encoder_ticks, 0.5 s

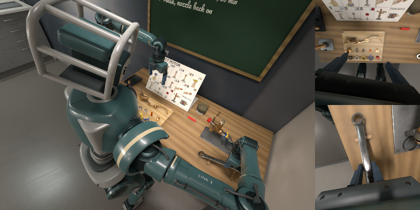R joints 86 70 -104 92 -92 72 98, 449 -420 90, 1 1 -100, 97 25 1, 26. L joints 134 37 -124 111 -59 76 -118, 407 159 302, -1 0 -100, 4 -100 -1, 110. Torso joints 427. Base. Camera -73 -396 850, 46 50 -73, 78 -62 7
3031,2839,862,3091,1007,2867,3166,26,3572,2468,640,3305,1379,2916,700,110,427,0,0,2048

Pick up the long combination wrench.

2998,2813,823,3029,1013,2796,3132,0,3573,2469,641,3305,1380,2917,700,110,426,0,0,2048
